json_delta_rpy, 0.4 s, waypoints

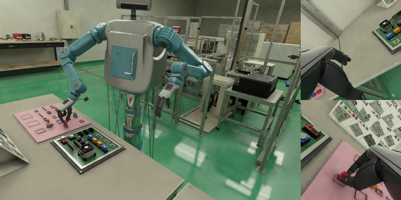R 421 -199 45, 5 -1 -100, 97 -25 5, 0, tips 15 38 124, 16 57 125, 7 44 66. L 256 376 229, 0 0 -100, -100 0 0, 96, tips 15 12 123, 21 -106 124, 4 -106 125. Base. Camera 1015 738 622, -80 -47 -38, -52 85 6

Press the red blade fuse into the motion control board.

{"right": {"position": {"x": 3.7, "y": 37.8, "z": 19.1}, "rotation": {"roll": -0.4, "pitch": -0.1, "yaw": 0.5}, "thumb": {"thumb_x": 1.8, "thumb_y": 12.9, "thumb_z": -4.6}, "index": {"index_x": 1.9, "index_y": -13.4, "index_z": -4.9}, "middle": {"middle_x": 0.1, "middle_y": 1.1, "middle_z": -2.9}}, "base": {"forward": 0.0, "left": 0.1, "turn_left": 0.0}}
